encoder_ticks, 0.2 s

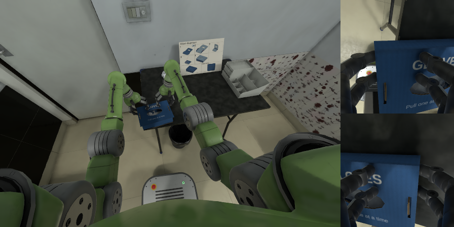R joints -12 31 49 19 62 -130 141, 603 -23 790, -13 23 -96, 18 -95 -25, 56, tips 19 -39 147, 18 34 146, -18 35 147, -18 -38 147. L joints 0 5 78 20 62 -129 153, 569 129 791, -2 -27 -96, 23 -94 26, 56, tips 18 38 146, 18 -34 146, -18 -35 147, -18 37 146. Torso joints 573. Base. Head -7 56. Camera 104 -8 1407, 55 -7 -83, -12 -99 0
1914,2399,2605,2270,2757,567,3649,56,19,-39,147,18,34,146,-18,35,147,-18,-38,147,2047,2103,2932,2270,2756,583,3786,56,18,38,146,18,-34,146,-18,-35,147,-18,37,146,573,0,0,2048,1971,2686

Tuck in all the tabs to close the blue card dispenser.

1916,2397,2617,2266,2754,557,3652,55,19,-38,147,18,33,145,-18,35,146,-18,-29,146,2048,2144,2909,2233,2765,566,3797,57,18,39,146,18,-35,146,-18,-34,147,-18,32,146,573,0,0,2048,1973,2687
